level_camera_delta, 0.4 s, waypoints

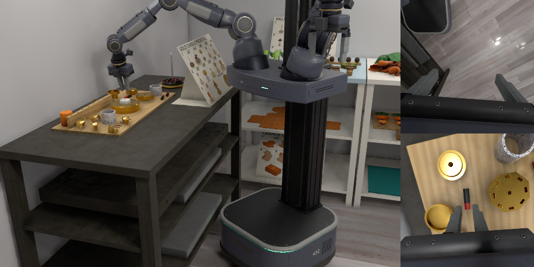R -368 516 1990, 9 97 20, 91 0 -41, 20. L 376 253 1309, 0 100 0, 54 0 -84, 110. Base. Camera 581, -1 35 94, 100 3 0

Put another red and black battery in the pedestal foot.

R500537501 L500500500 B500500500
